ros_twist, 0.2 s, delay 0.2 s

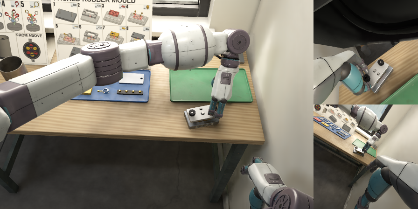R 739 198 175, 0 0 -100, 14 99 0, 119, tips 21 -14 152, 30 130 154, 6 130 155. L 724 574 69, -1 1 -100, 18 98 1, 29, tips 21 -33 153, 33 -83 154, 9 -83 154. Base. Camera 475 -55 916, 3 61 -79, 100 -4 1

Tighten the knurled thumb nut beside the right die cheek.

right_twist: {linear: {x: 0.000, y: 0.000, z: 0.000}, angular: {x: 0.00, y: 0.00, z: 0.00}}
right_gripper: {position: 0.119}
right_thumb: {thumb_x: 0.000, thumb_y: 0.000, thumb_z: 0.000}
right_index: {index_x: 0.000, index_y: 0.000, index_z: 0.000}
right_middle: {middle_x: 0.000, middle_y: 0.000, middle_z: 0.000}
left_twist: {linear: {x: -0.002, y: 0.002, z: 0.000}, angular: {x: -0.01, y: 0.00, z: 1.77}}
left_gripper: {position: 0.029}
left_thumb: {thumb_x: 0.000, thumb_y: 0.000, thumb_z: 0.000}
left_index: {index_x: 0.000, index_y: 0.000, index_z: 0.000}
left_middle: {middle_x: 0.000, middle_y: 0.000, middle_z: 0.000}
cmd_vel: {linear: {x: 0.000, y: 0.000}, angular: {z: 0.00}}
